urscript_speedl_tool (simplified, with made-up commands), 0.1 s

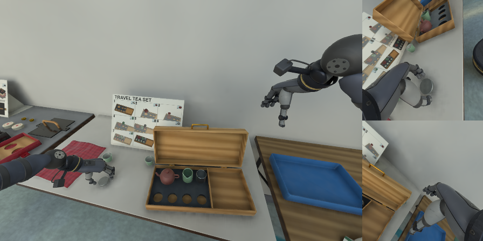R 310 247 387, 0 100 0, 5 0 100, 96, tips 15 -12 123, 21 106 124, 4 106 125, -13 107 122, -28 104 102. L -376 611 362, 0 100 0, -89 0 -45, 57, tips 15 -11 124, 24 -82 125, 6 -83 125, -10 -41 66, -22 -39 60. Base. Camera 636, 0 59 81, 100 0 0

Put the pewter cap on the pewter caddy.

right: speedl(in_tool([0.000, 0.000, 0.000, 0.00, 0.00, 0.00]), a=5)
right: rq_move(0)
right: set_thumb([0.000, 0.000, 0.000])
right: set_index([0.000, 0.000, 0.000])
right: set_middle([0.000, 0.000, 0.000])
right: set_ring([0.000, 0.000, 0.000])
right: set_little([0.000, 0.000, 0.000])
left: speedl(in_tool([0.005, 0.001, 0.013, 0.00, 0.00, 0.00]), a=5)
left: rq_move(103)
left: set_thumb([0.000, 0.000, 0.000])
left: set_index([0.000, 0.000, 0.000])
left: set_middle([0.000, 0.000, 0.000])
left: set_ring([0.000, 0.000, 0.000])
left: set_little([0.000, 0.000, 0.000])
set_base([0.000, 0.000, 0.00])
